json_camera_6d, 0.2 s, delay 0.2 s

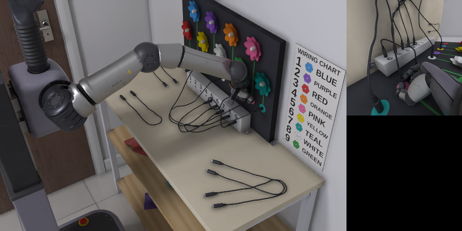R 271 -49 1488, 69 56 46, -44 -18 88, 2, tips 15 28 91, 15 48 92, 6 38 53, -8 36 47. Base. Camera 1013, -6 -79 -62
{"arm": {"position": [0.271, -0.049, 1.488], "rotation": [-0.580, 0.806, -0.120, -0.436, -0.183, 0.881], "gripper": 0.002, "thumb": [0.015, 0.028, 0.091], "index": [0.015, 0.048, 0.092], "middle": [0.006, 0.038, 0.053], "ring": [-0.008, 0.036, 0.047]}, "base": [0.000, 0.000, 0.000]}

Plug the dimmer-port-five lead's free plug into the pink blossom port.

{"arm": {"position": [0.269, -0.048, 1.488], "rotation": [-0.580, 0.805, -0.121, -0.437, -0.182, 0.881], "gripper": 0.000, "thumb": [0.017, 0.047, 0.079], "index": [0.019, 0.029, 0.079], "middle": [0.006, 0.037, 0.053], "ring": [-0.008, 0.035, 0.047]}, "base": [0.000, 0.000, 0.000]}
